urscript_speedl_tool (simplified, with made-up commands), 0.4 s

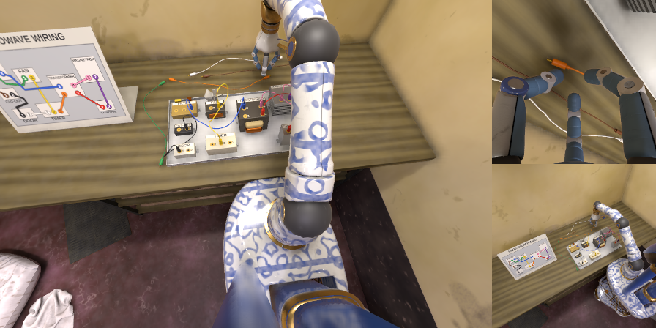R 74 544 669, -4 100 -2, -92 -4 -40, 31, tips 0 -23 147, 20 11 147, -20 12 146. Base. Head -7 66. Camera 1456, 0 91 41, 100 0 0

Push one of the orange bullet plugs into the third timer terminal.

speedl(in_tool([-0.002, -0.002, 0.028, -0.03, 0.02, -0.20]), a=5)
rq_move(199)
set_thumb([0.000, 0.000, 0.000])
set_index([0.000, 0.000, 0.000])
set_middle([0.000, 0.000, 0.000])
set_base([0.000, 0.000, 0.000])
set_head([0.00, 0.00])
